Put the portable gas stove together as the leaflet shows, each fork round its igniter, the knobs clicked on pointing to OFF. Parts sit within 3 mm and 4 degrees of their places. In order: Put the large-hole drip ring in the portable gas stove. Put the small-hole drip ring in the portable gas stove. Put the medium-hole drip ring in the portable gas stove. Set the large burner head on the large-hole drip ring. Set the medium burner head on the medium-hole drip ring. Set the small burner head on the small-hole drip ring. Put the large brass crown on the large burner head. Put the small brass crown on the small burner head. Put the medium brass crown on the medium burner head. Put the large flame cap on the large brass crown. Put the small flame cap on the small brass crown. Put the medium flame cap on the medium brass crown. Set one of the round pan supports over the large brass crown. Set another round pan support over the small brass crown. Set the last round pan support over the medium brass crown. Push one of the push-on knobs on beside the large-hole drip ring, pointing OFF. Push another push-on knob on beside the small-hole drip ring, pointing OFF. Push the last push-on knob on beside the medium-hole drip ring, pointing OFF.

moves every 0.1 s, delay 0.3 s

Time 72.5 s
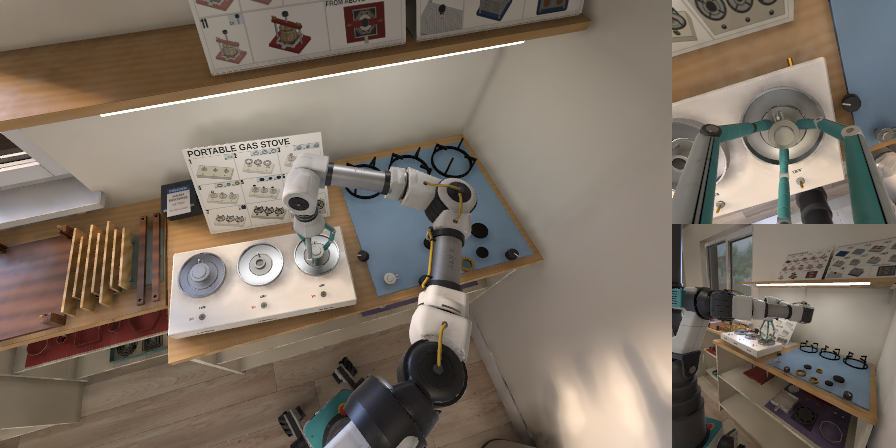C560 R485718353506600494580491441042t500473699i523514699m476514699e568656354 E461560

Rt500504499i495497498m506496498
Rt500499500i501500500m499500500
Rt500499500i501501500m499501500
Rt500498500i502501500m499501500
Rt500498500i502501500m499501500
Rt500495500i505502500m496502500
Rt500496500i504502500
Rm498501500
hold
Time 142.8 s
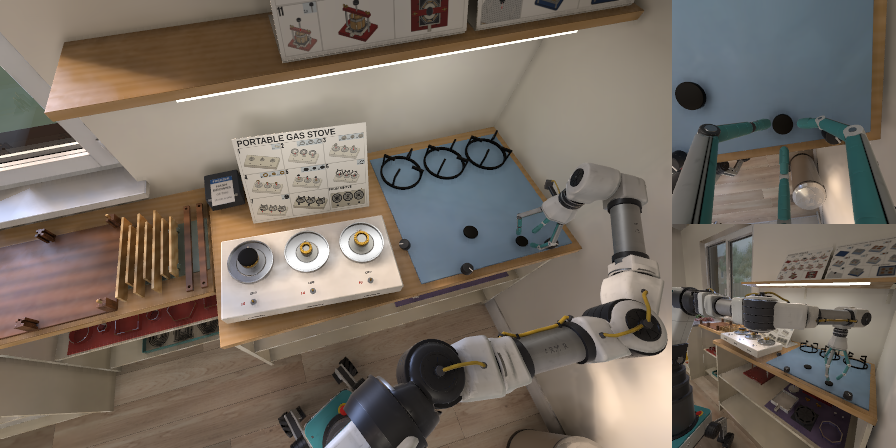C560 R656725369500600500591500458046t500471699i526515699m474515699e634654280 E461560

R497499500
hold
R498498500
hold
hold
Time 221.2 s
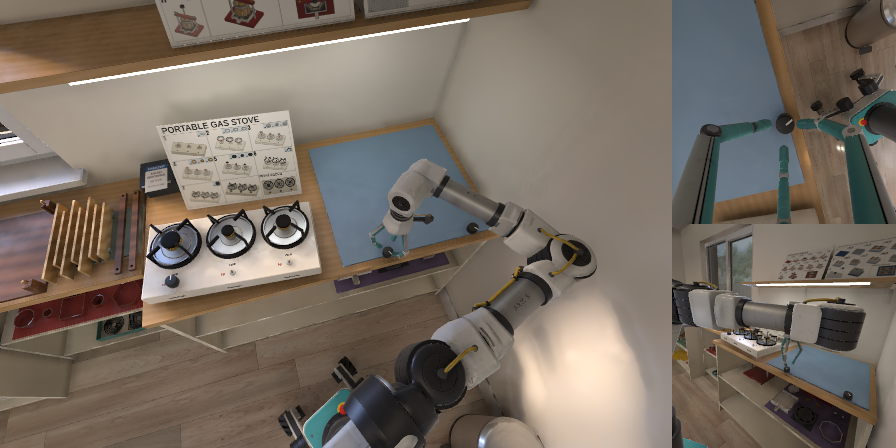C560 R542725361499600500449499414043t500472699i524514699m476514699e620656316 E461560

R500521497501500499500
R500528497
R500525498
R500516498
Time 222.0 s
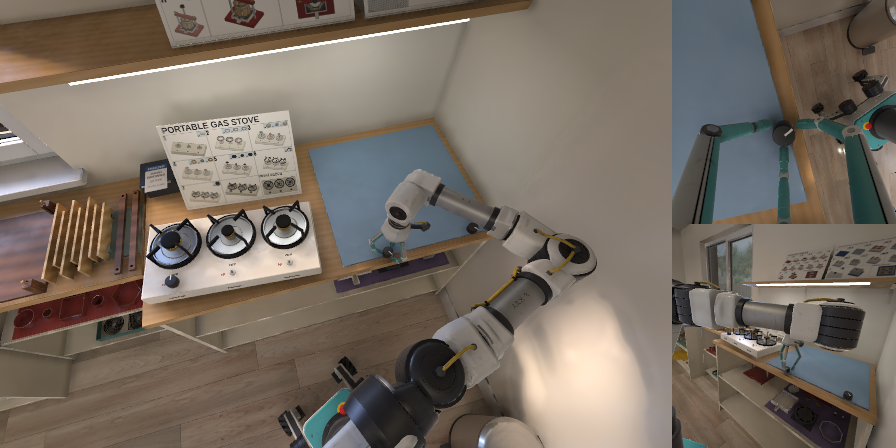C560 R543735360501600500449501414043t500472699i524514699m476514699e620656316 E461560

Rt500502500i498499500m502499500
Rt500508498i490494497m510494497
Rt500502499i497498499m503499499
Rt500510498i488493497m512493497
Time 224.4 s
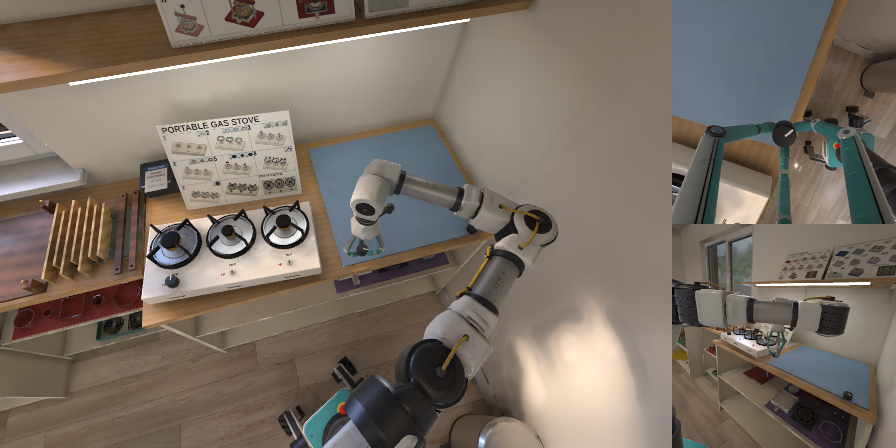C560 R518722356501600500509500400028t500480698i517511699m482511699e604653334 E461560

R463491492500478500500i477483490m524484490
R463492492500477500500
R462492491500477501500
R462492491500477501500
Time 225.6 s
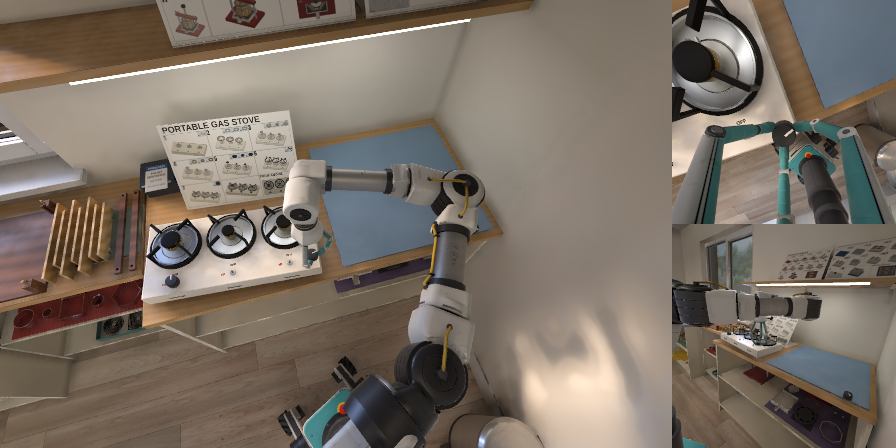C560 R480715349501600500578499438028t500480698i517511699m483511699e568647354 E461560

R462496491500478500500e462498504
R462497491500478500500
R462497491500478501500
R462496491500478501500
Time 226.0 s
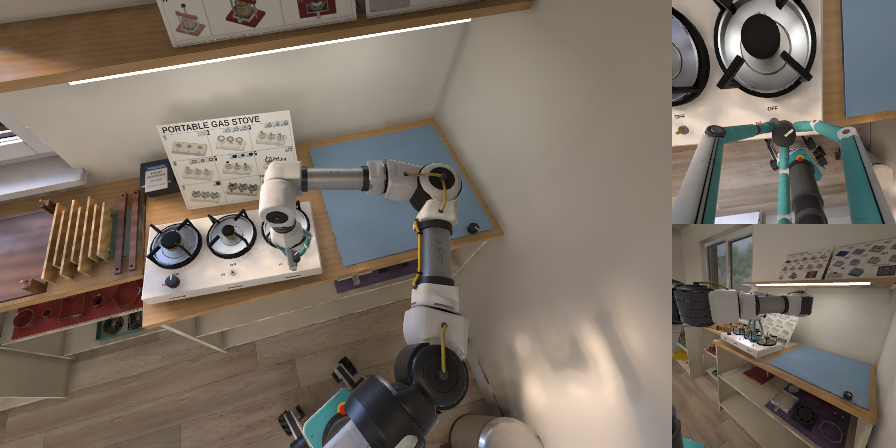C560 R469713346500600500591500458028t500480698i517511699m483511699e555645357 E461560

R462496491500477501500
R461496491501477500500
R461497492501477500500
R461497491501478501500
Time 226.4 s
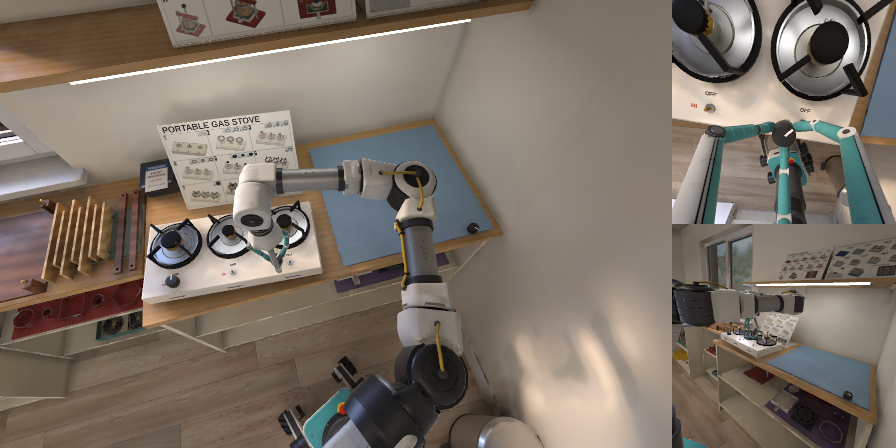C560 R454713344501600500599499486028t500480698i517511699m483511699e541645358 E461560

R462497491500478501500
R462497491500478501500
R464497492500479500500
R467497492500480500500
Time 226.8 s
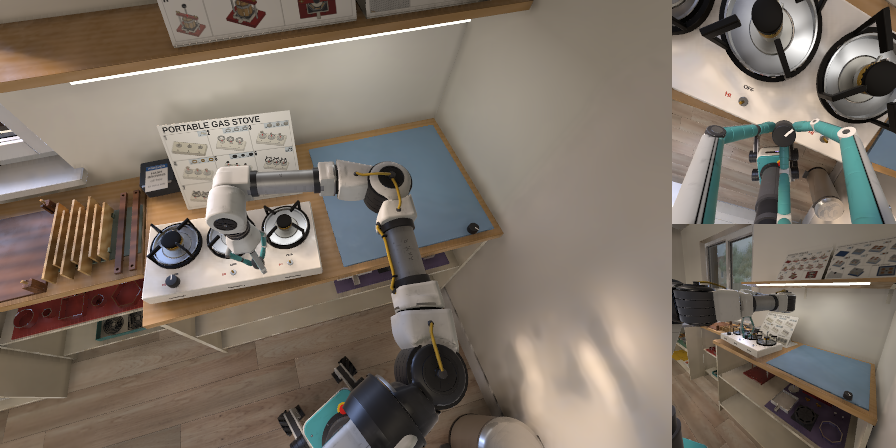C560 R441712342501600500599499514028t500480698i517511699m483511699e528644357 E461560

R474497493500484501500
R481497495500489501500
R489498497501494501500
hold
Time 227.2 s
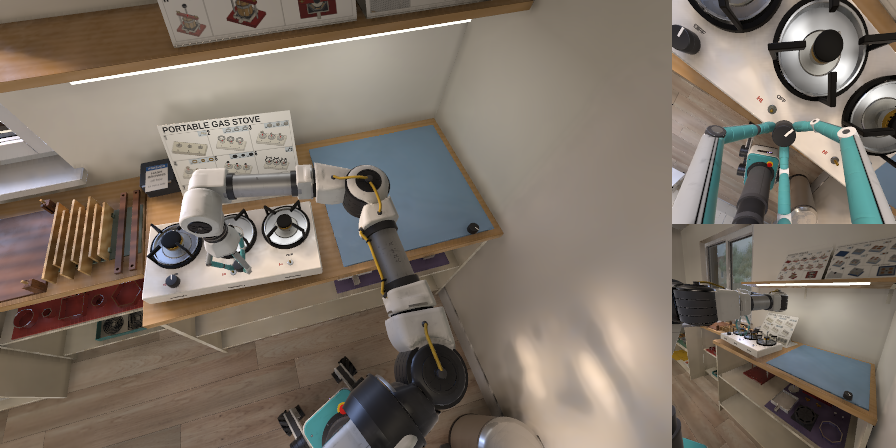C560 R429711340501600500593499538028t500480698i517511699m483511699e516644355 E461560

Ri477482490m523483490
hold
R500499498500500500500
hold
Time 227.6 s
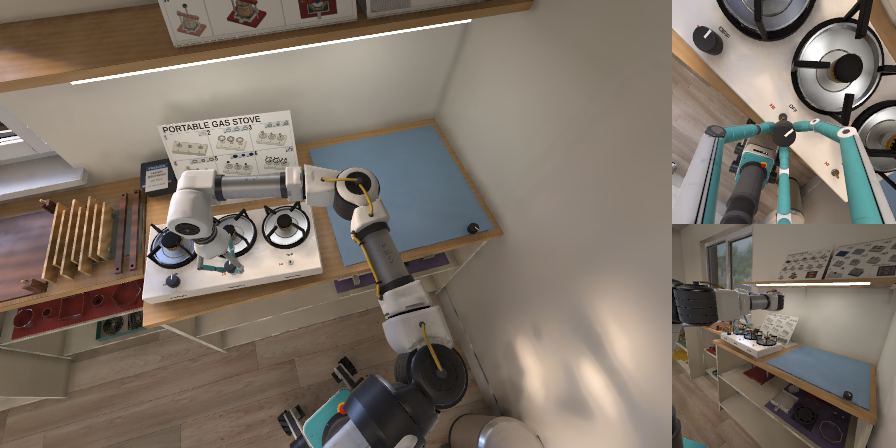C560 R424711339500600500588500547028t500480698i517511699m483511699e511644354 E461560

R499503499500499500500
R496510501499498500500
R494516501499497500500
R495519501
R497517500
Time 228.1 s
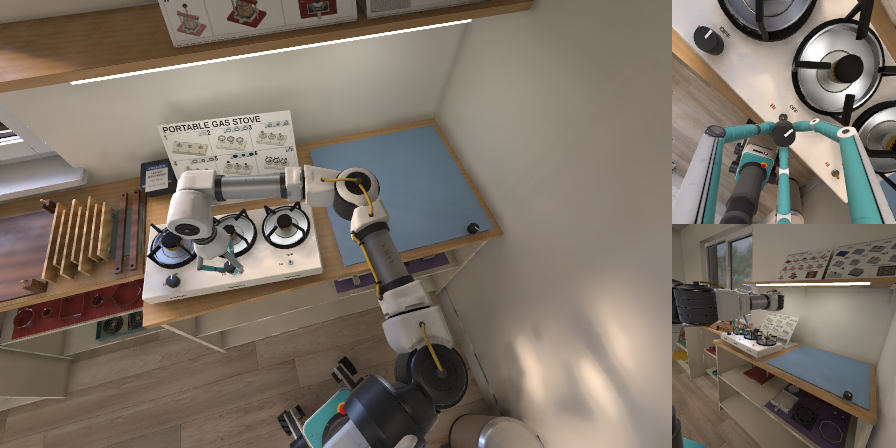C560 R424711339500600500588500547028t500479698i517510699m482510699e511645354 E461560

R499514499
R499512499
R500510499
R500509499
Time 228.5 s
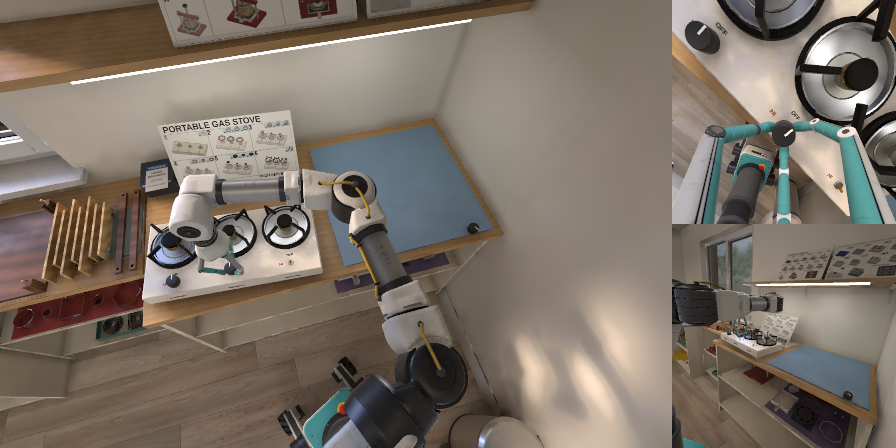C560 R422717339500600499587500550028t500479698i517510699m482510699e510648353 E461560

R500508499
R500508498e500502500
R500510499
R500510499
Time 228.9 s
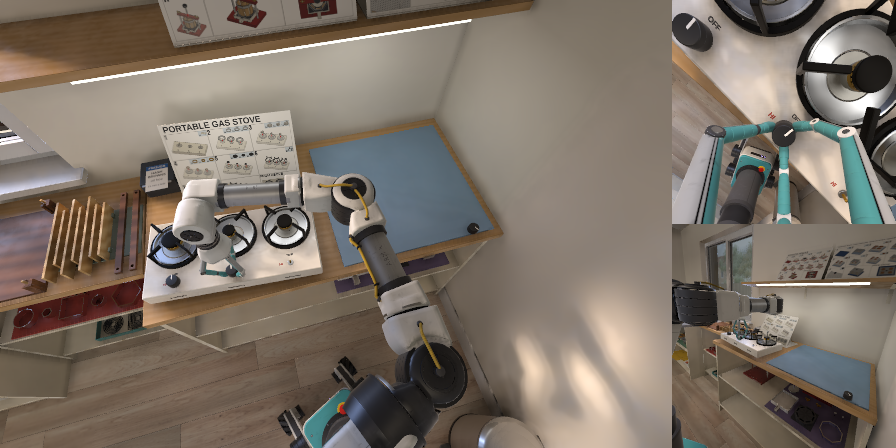C560 R422721340500600499587500550028t500479698i517510699m482510699e510650354 E461560

R500510499
R500507499i476486491m524486491
R500504498
R500500498
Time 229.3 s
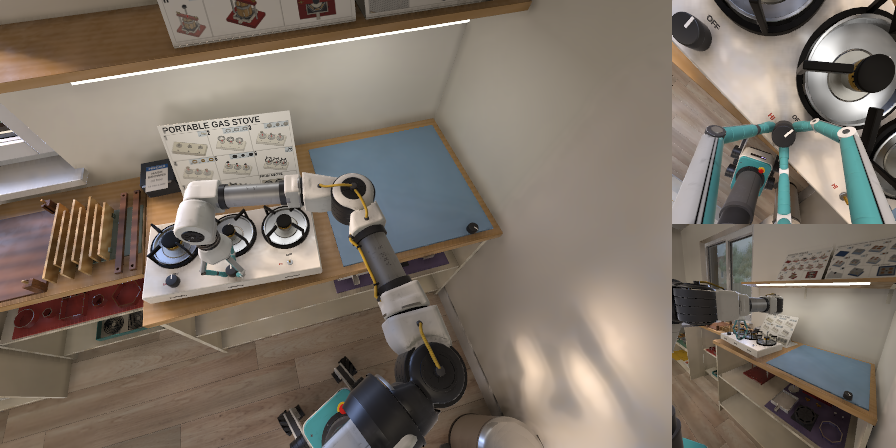C560 R421722340499600500587501550028t500479698i517510698m483510698e509650354 E461560

R500495498
R500493498
hold
hold
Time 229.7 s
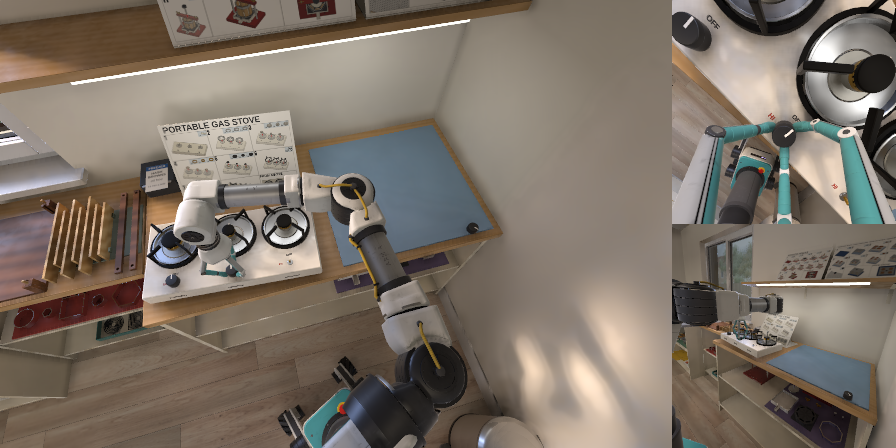C560 R421722340500600499587501550028t500480698i517511698m483511698e509650354 E461560

hold
R500497498i476484490m524485490
R500499498t500515496i482488493m518489493
Rt500505499i494496498m506496498
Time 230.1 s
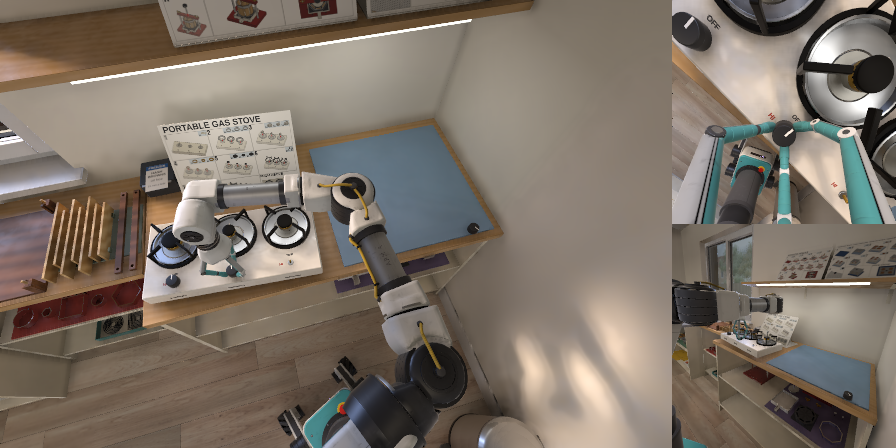C560 R422722339500600499587500550028t500480698i517511699m483511699e510649353 E461560

R500499499t500499500i501500500m499500500
Rt500499500i501501500m499501500
Rt500498500i501501500m499501500
Rt500498500i502501500m499501500
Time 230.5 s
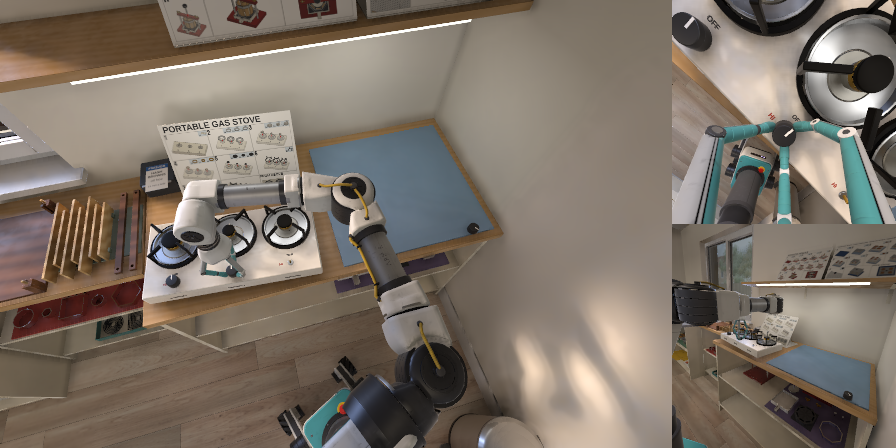C560 R422722339500600499587500550029t500479699i518511699m482511699e510649353 E461560

Rt500496500i503502500m497502500
Rt500498500i503501500
Rt500498500i503501500m497501500
Rt500498500m498500500
R500497498i502500500
R500487498m499500500
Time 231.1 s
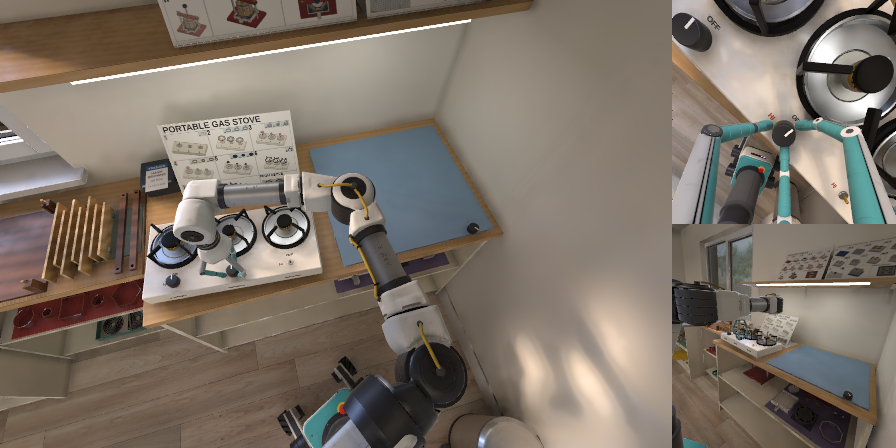C560 R422722340500600499587500550039t500474699i522514699m478514699e510649354 E461560

R502475499
R514467502500505500500
R529466505500511500500
R547477510500514500500t500499501
R559490512500515499500
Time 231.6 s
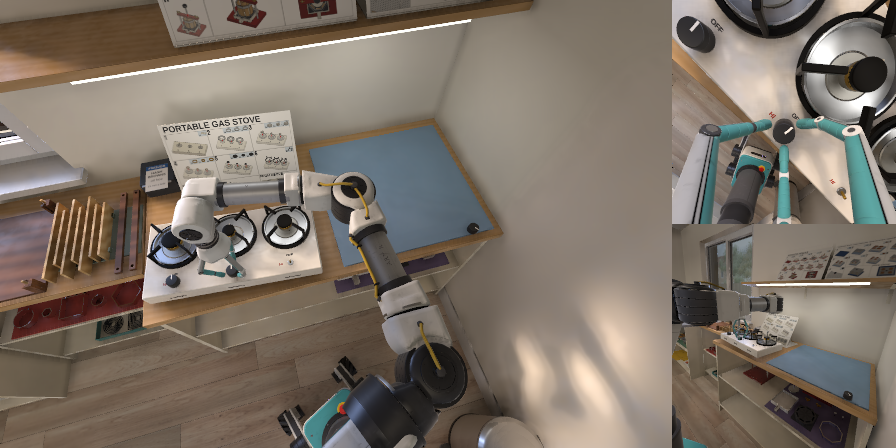C560 R422718340500600499587500550043t500472699i524514699m476514699e510648353 E461560

R566500514500515499500
R568504514500515499500
R569504514500514499500
R569504513500514499500e571505500
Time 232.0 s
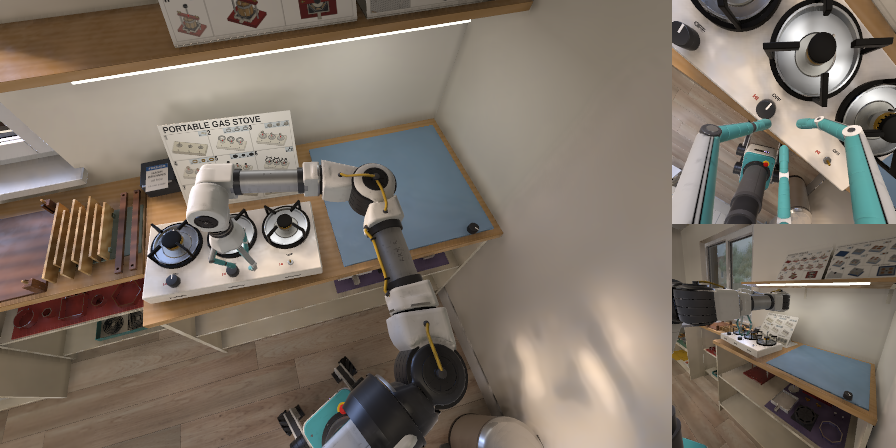C560 R435710343500600500593501537044t500471700i524514699m476514699e523644357 E461560

R568504513500514499500e570504495
R567505513500515499500e570506491
R567504514500515499500e569506486
R568505514499514499500
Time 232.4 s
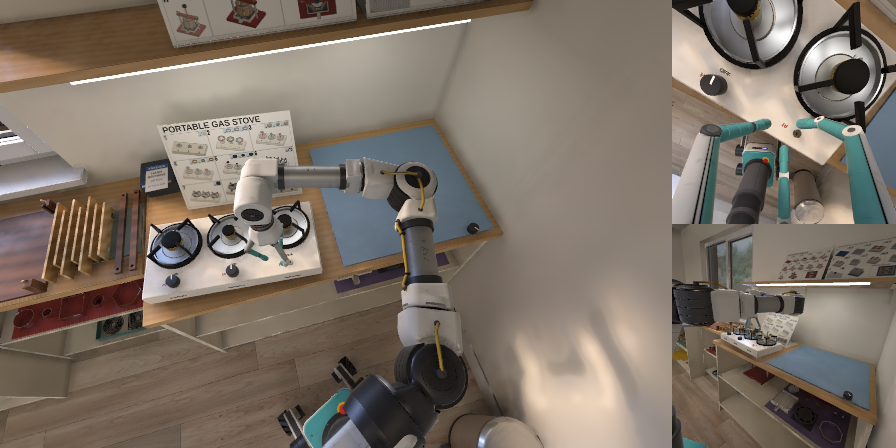C560 R459712348500600500598500521044t500471700i524514699m476514699e547646358 E461560

R568504514499514499500
R568505514500514499500
R568504514500515499500
R568504514500515499500
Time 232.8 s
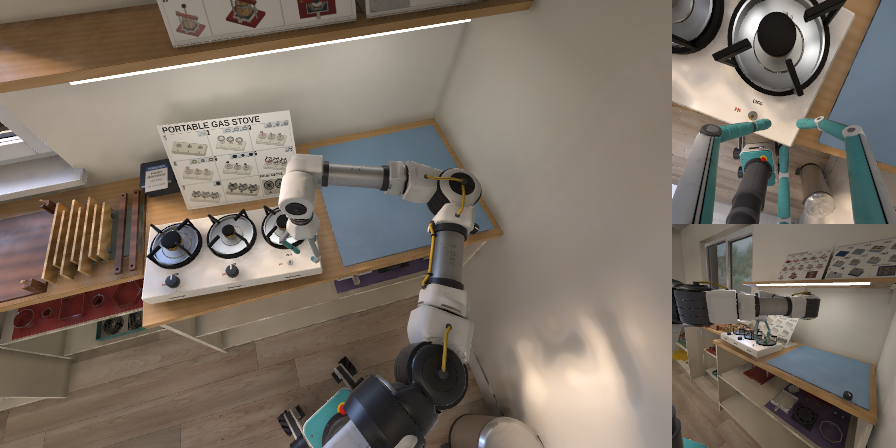C560 R481714353500600500600500503044t500471700i524514699m476514699e570648354 E461560

R568504513500515499500
R568504514500514499500
R568504514500514499500
R568504514500514499500
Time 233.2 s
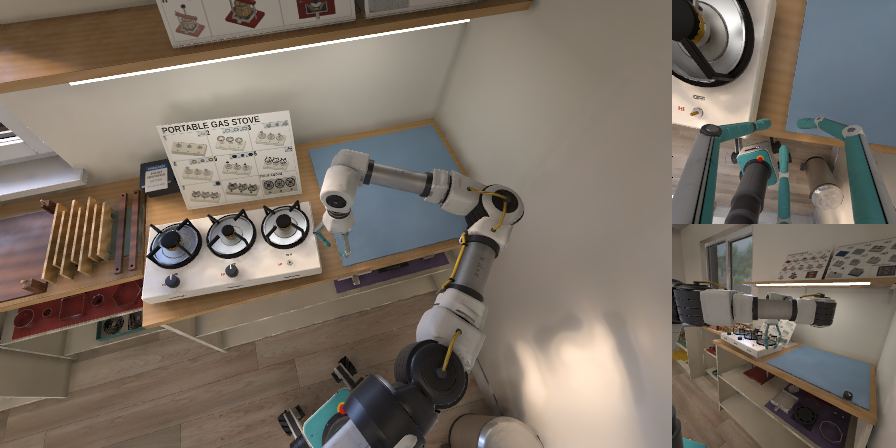C560 R505716358500600499599500486044t500471700i524514699m476514699e592651344 E461560

R568505514501515499500
R568505514501515500500e539508455
R568504514501514500500e533509456
R568504514500514500500e529511458
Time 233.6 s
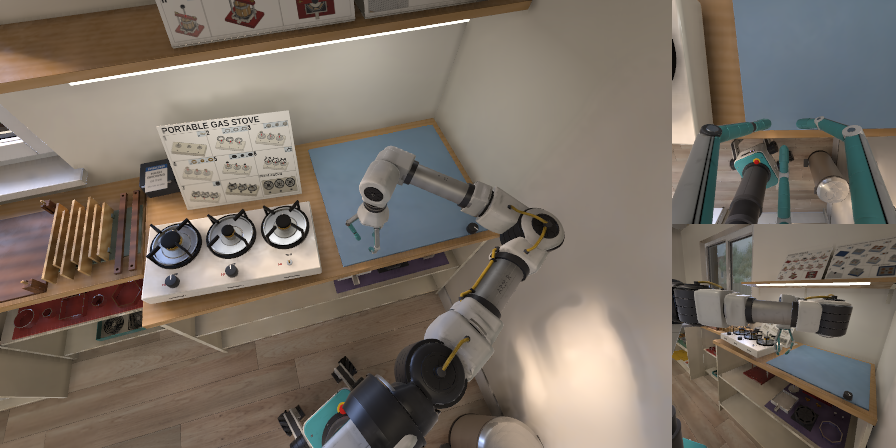C560 R528718363500600499595500469044t500471700i524514699m476514699e609653329 E461560

R568504514500514499500
R568504514500515499500
R568504513500515499500
R568504514500515499500
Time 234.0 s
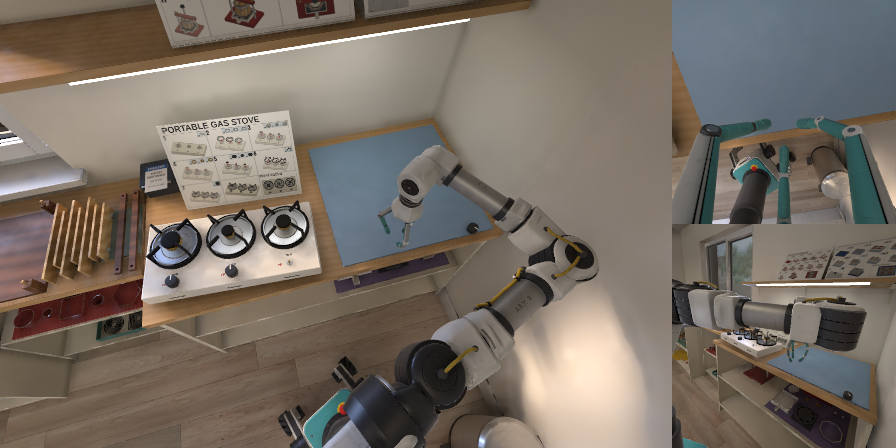C560 R551719368500600500589500454044t500471700i524514699m476514699e621656313 E461560

R569504514501514499500e511504475
R568504514501514499500e509503478
R568504514501514499500e507504482
R567504514500514499500e505501487
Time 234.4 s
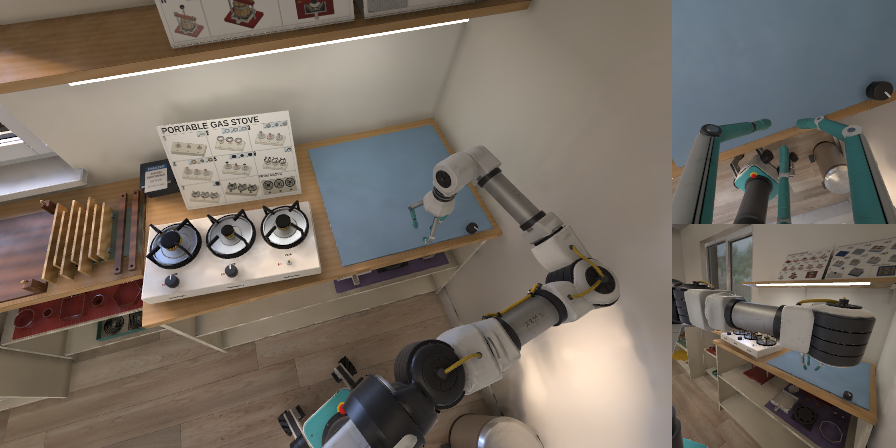C560 R574722373500600499579500439044t500471700i524514699m476514699e627657302 E461560

R562504512500513499500e503500492
R555503510501512499500e502501495
R541502507501509499500
R528500505501506500500
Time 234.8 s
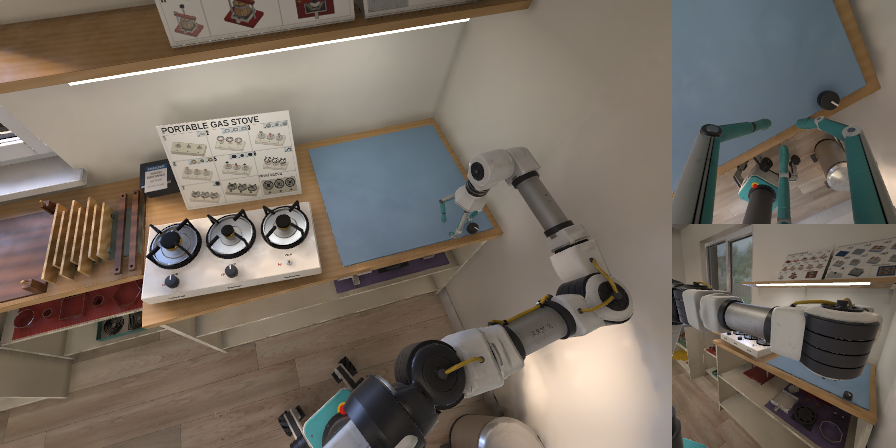C560 R598723378500600499568500426044t500471700i524514699m476514699e630658295 E461560

R519500504500504500500
R516500503500504499500
hold
R505499500
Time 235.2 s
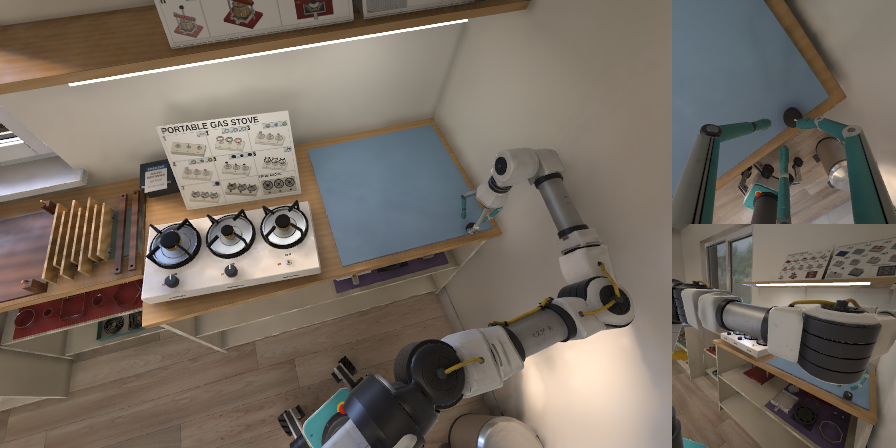C560 R613725382500600499559500419044t500471700i524514699m476514699e630659294 E461560

hold
hold
R500498498
hold
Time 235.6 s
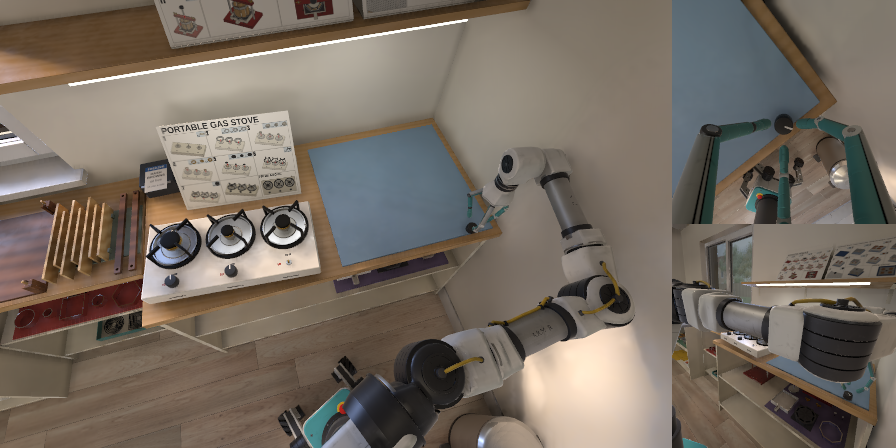C560 R617725383500600499556499417044t500471700i524514699m476514699e630658294 E461560

hold
R499506498501500501500
R499514499
R499521499
R499524499e499506501
R499521499e499506501
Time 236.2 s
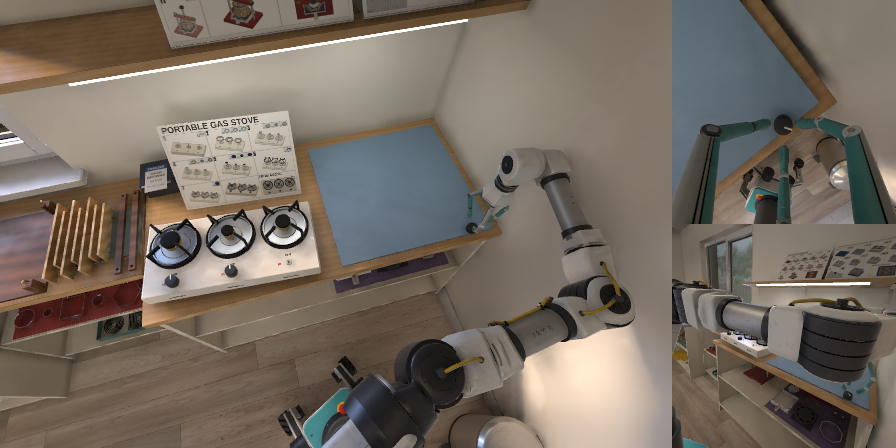C560 R618727382500600500556499417044t500471700i524514699m476514699e630658294 E461560

R499516498e499506501
R499509499
hold
hold
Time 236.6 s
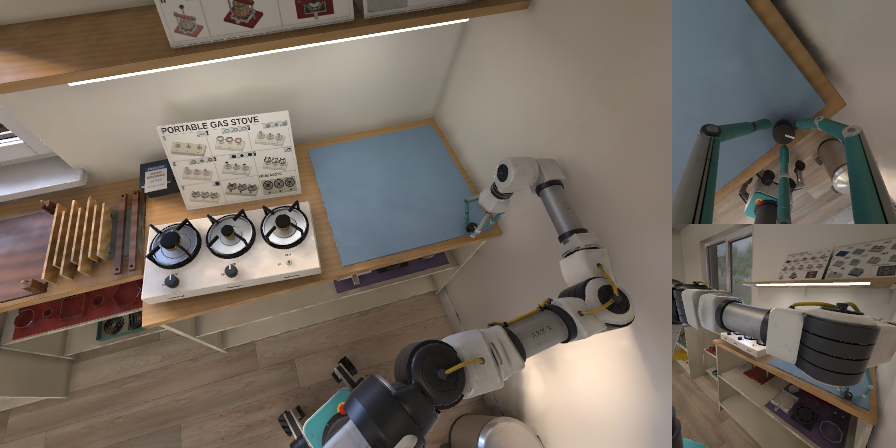C560 R617734382500600500556500417044t500471700i524514699m476514699e630659293 E461560

Rt500504500i498499500m502499500
Rt500509500i493496500m507496500
Rt500503499i498499499m502499499
Rt500509497i489494497m511494497
Rt500515495i481489493m520489493
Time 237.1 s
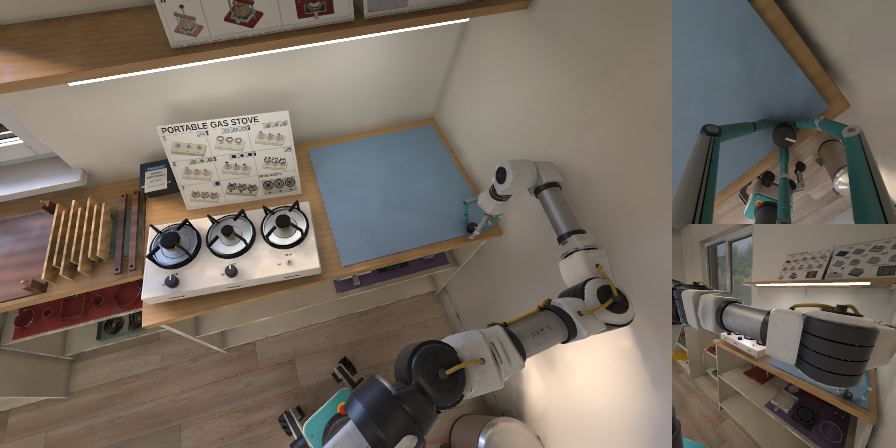C560 R617736382500600500556500417043t500472700i524514699m476514699e630660293 E461560

Rt500521493i474485490m526485490
Rt500519494
Ri476487491
Rm525485490
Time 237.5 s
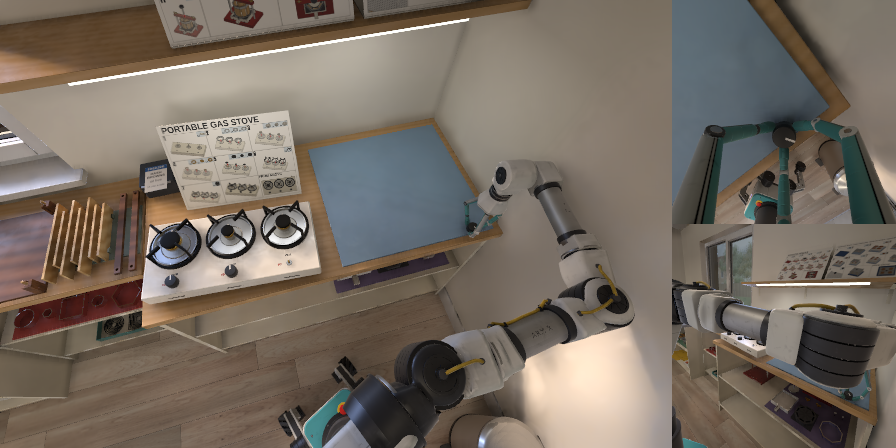C560 R617736382500600500556500417029t500479698i519510698m482511698e630660293 E461560

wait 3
R499488498500498500500
R497478498500495500500
R490471496501489500500i475488491
R481472493500483500500
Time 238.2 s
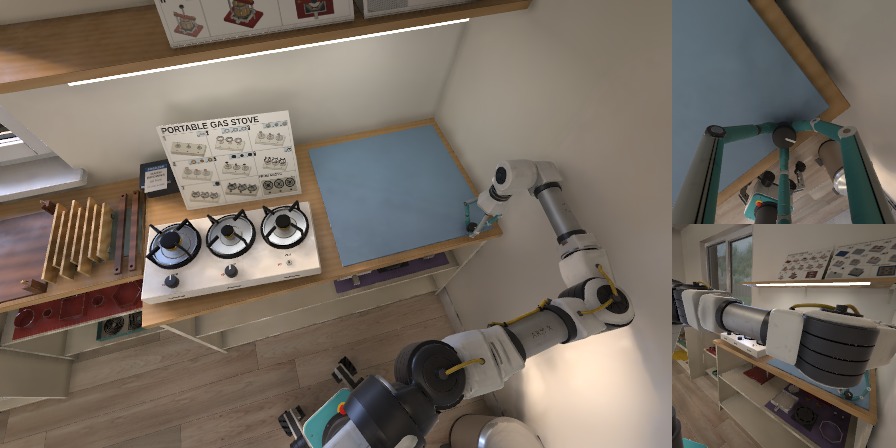C560 R617736382500600500556500417028t500480698i518510698m482511698e630660293 E461560

R468479491500479500500e499500503
R458486489500477500500e498500506
R452490488500476500500e498500506
R450492487500476500500e497500508
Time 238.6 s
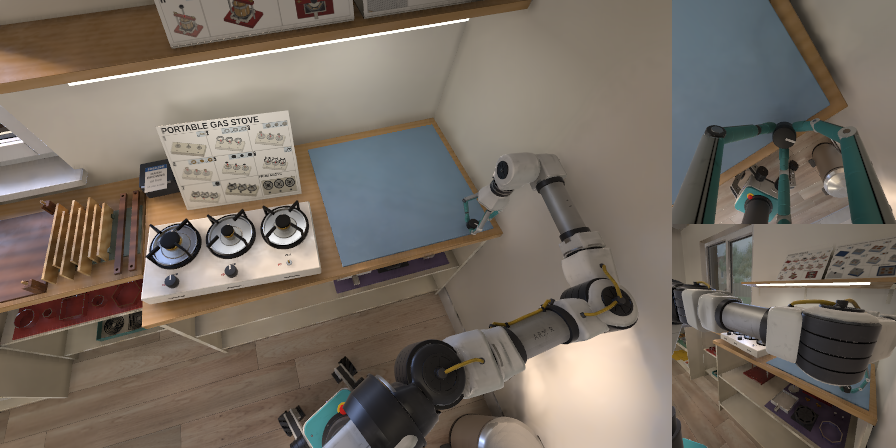C560 R613727381500600500567500426028t500481698i518510698m482511698e631658292 E461560

R449492487500477500500e496499511
R449493487500477500500e495500513
R450493487500477500500e494499515
R450493486499477501500e493499517
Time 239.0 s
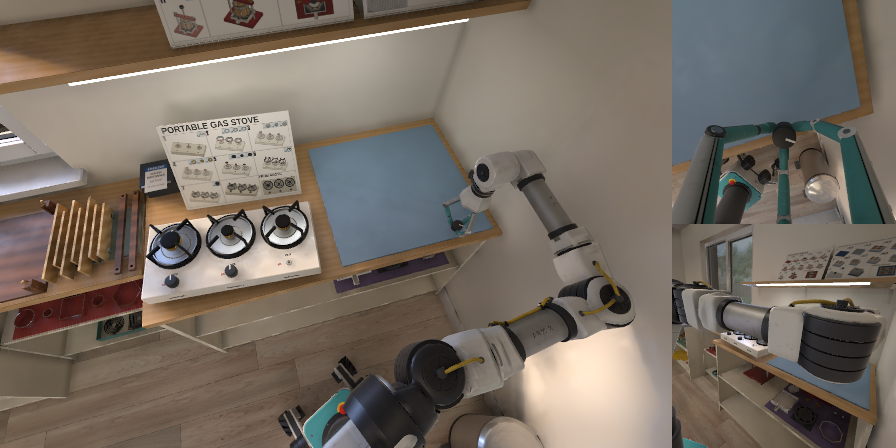C560 R598725378500600501585500447028t500481698i518510698m482511698e630658294 E461560

R450493487499477501500e492499519
R450493487500477501500
R450493487500477500500
R450493486500477500500
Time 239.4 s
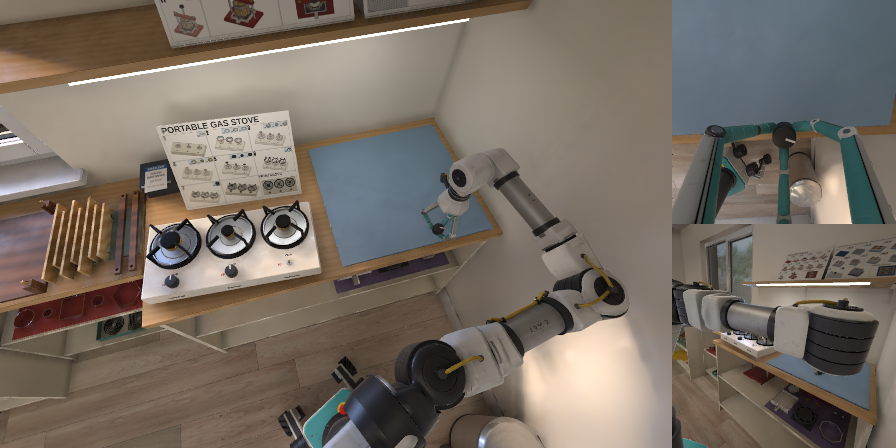C560 R581723374500600500596500472028t500481698i518510698m482511698e629658298 E461560

R449494487500476500500
R449494487500476501500
R450494487500476501500
R450493487499477500500
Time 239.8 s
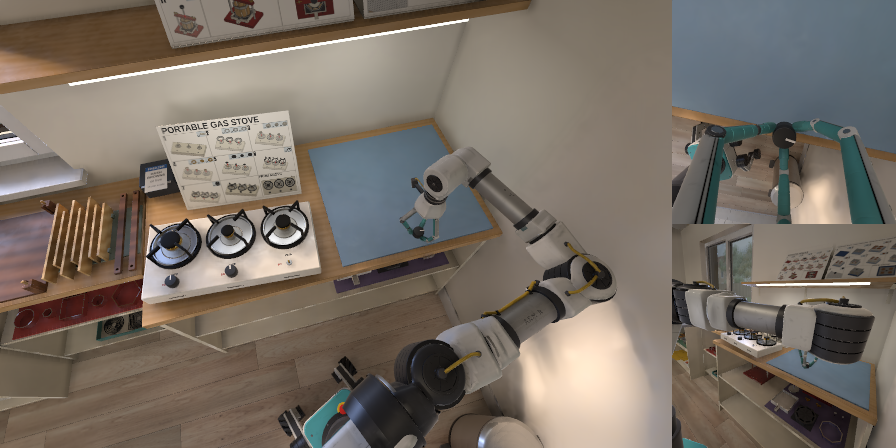C560 R563721370501600501600499499028t500481698i518510698m482511698e626657305 E461560

R450493487500477500500
R449493487500477500500t500517495i475489491m526485490
R450493486500477501500
R450493486500477501500
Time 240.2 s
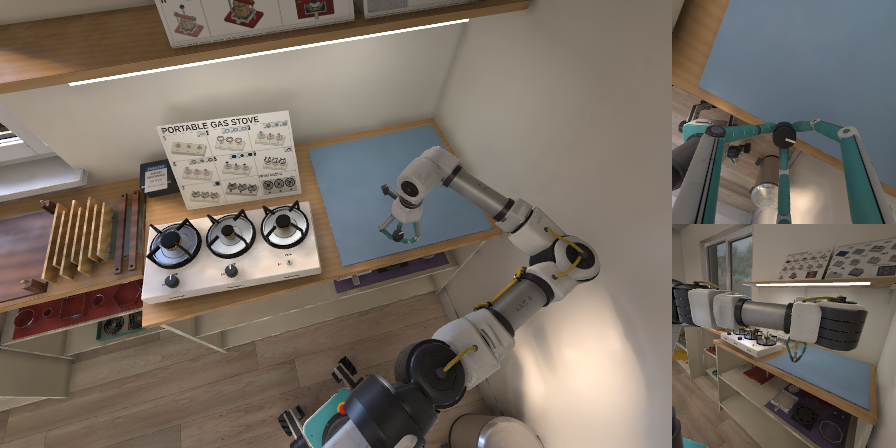C560 R546719367500600500596499527028t500481698i518510698m482511698e620655315 E461560

R450493486500477501500
R450493487500477501500
R450493487500477500500
R450493487500477500500e462494531
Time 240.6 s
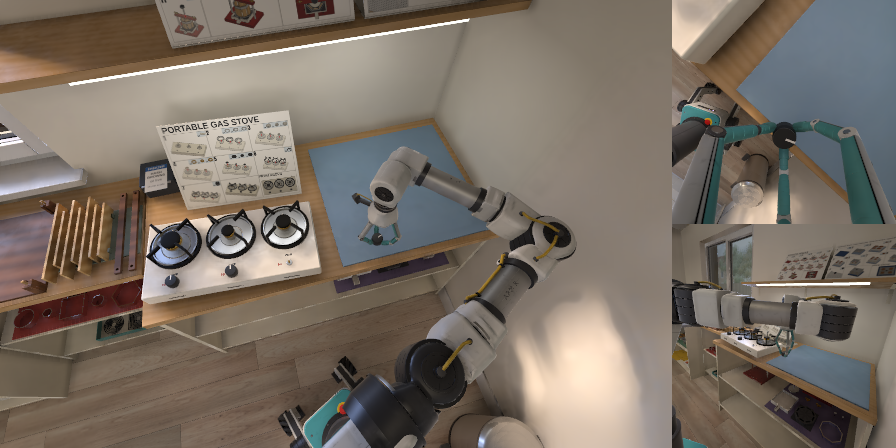C560 R529717363500600501585500552028t500481698i517511698m481511699e612654326 E461560

R449493487500477500500e462492529
R450493487500477500500e460491527
R450493487500477501500t500516495i476487490m527486489
R450494486500476501500
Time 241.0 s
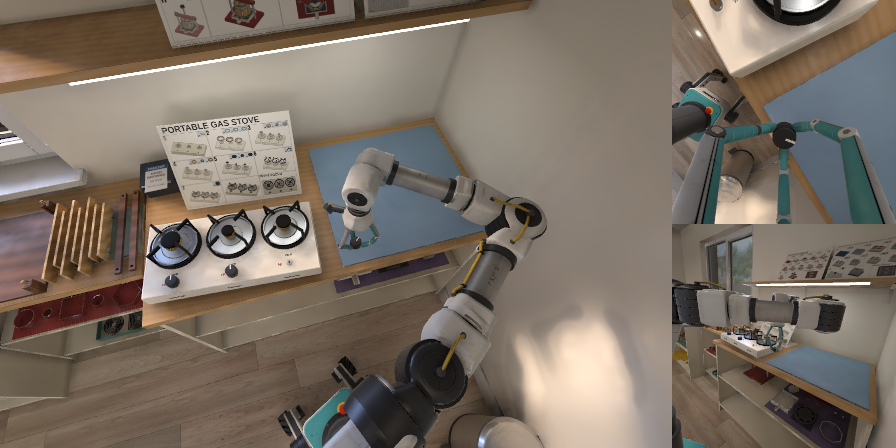C560 R512715359500600500568500574028t500481698i517511698m481511699e600652338 E461560

R450494487500476501500
R450494487500477500500
R450493487500477500500
R451493486500477500500
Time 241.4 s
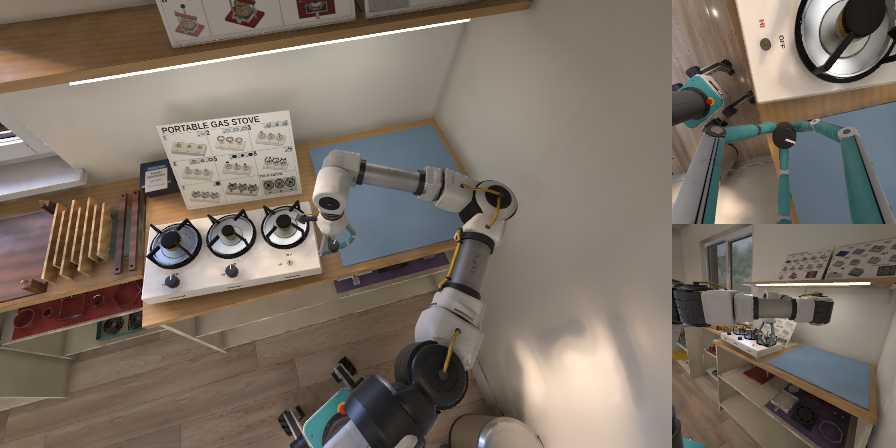C560 R495713355500600500545500589028t500481698i517511698m481511699e585649347 E461560

R455493487501479501500e457492511
R462494489501482501500e464494508
R472495492501487501500e474497505
R481497494500491500500e482498503
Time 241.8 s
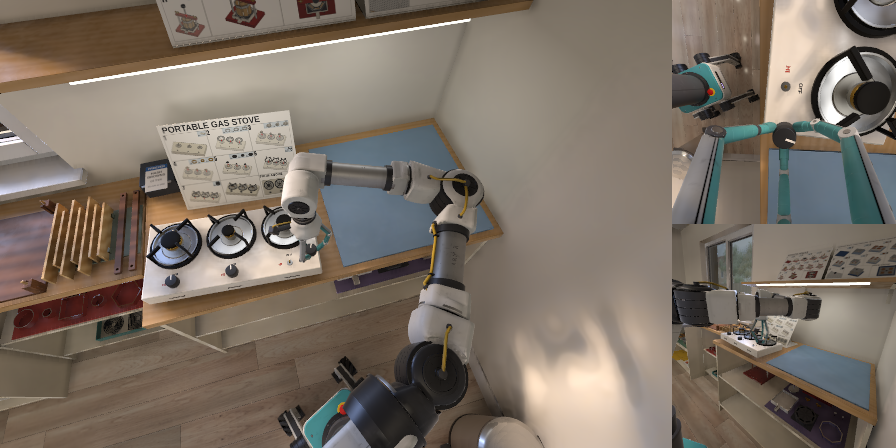C560 R479712351500600500519500598028t500481698i517511698m481511699e569648354 E461560

R486498496500493500500e487499502
R488498496500495500500
R492498496500496500500m528486489
hold
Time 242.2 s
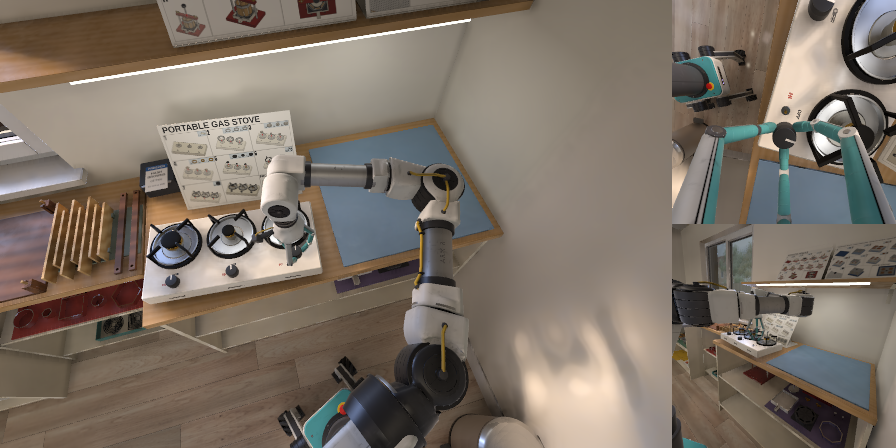C560 R469711349500600500503500600028t500481698i517511698m481511699e558646357 E461560

hold
hold
R500499499
hold
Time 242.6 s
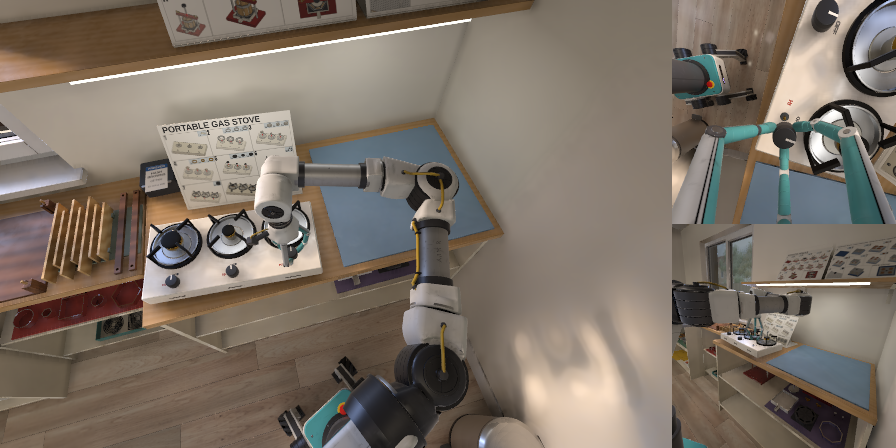C560 R467710348500600500499500600028t500481698i517511698m481511699e555645357 E461560

R498503498
R494510496501499499500
R491517494502499498500
R491521494502498497500t499515496i475488491
R494520496502499498500
R497516497
